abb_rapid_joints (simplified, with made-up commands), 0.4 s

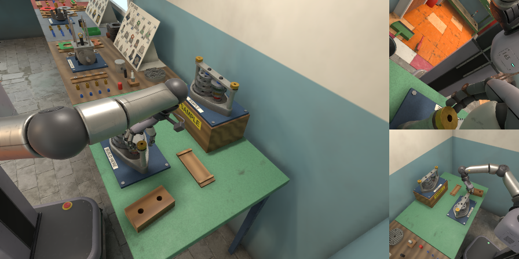R joints 112 28 61 74 139 107 43, 461 -115 141, 0 1 -100, -100 5 0, 36, tips 13 15 105, 19 63 106, 6 63 106, -8 34 55. Torso joints 661. Base. Camera 424 -593 636, 29 69 -67, 95 -30 10
MoveAbsJ [112.3,28.1,61.3,73.7,139.2,107.0,42.7], v10, fine, tool0;
g_MoveTo 35.8;
Set_thumb [12.7,14.9,104.6];
Set_index [19.4,63.1,105.5];
Set_middle [5.6,63.4,105.6];
Set_ring [-8.4,33.6,55.3];
Set_torso [661.0];
Set_base [0.0,0.0,0.0];

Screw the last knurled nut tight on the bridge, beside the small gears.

MoveAbsJ [124.1,17.2,48.8,86.0,123.7,104.6,-5.8], v150, fine, tool0;
g_MoveTo 35.7;
Set_thumb [12.9,14.3,104.6];
Set_index [19.7,63.8,105.5];
Set_middle [5.6,62.6,105.6];
Set_ring [-8.2,34.0,55.1];
Set_torso [662.2];
Set_base [0.0,-0.1,0.0];
